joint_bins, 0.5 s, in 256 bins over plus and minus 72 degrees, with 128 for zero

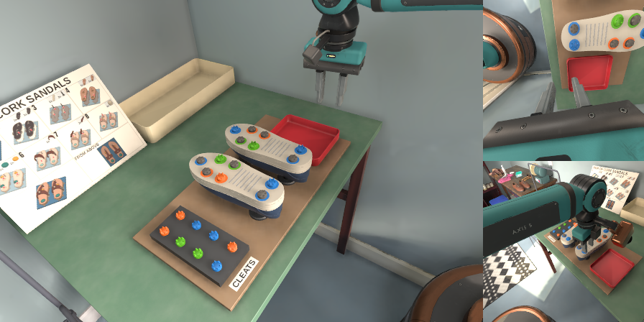R joints -9 -3 100 0 83 79, 621 84 230, 0 -1 -100, 94 34 0, 32. Camera 280 603 610, 59 -44 -67, -67 -74 -10

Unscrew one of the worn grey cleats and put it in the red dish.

116 134 127 127 124 178 74
